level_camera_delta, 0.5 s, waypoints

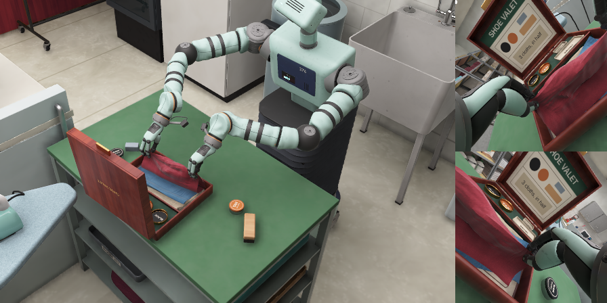R -236 1224 1333, -12 98 -16, -61 -20 -76, 2, tips 14 37 103, 18 50 105, 4 53 104. L -66 1204 1213, -12 98 -15, 62 19 76, 0, tips 15 -40 102, 17 -52 105, 4 -45 104. Base. Camera 2100, 3 67 74, 100 -4 0

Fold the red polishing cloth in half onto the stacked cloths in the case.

R482522478500500500498t501510496i499490496m500498499 L475535470500500500500t500491496i500509497m500504498 B500501500
